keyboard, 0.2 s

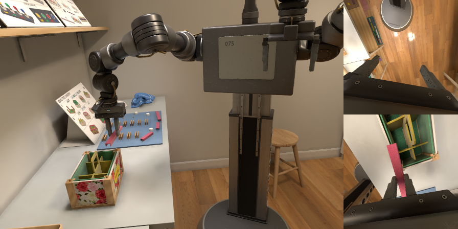R -263 390 901, 0 100 0, -100 0 7, 20. L 323 137 707, 0 100 0, 91 0 -41, 110. Base. Camera 576, -3 34 94, 100 8 0

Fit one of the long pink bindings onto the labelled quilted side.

R> d4 r8 s45 q4 x20
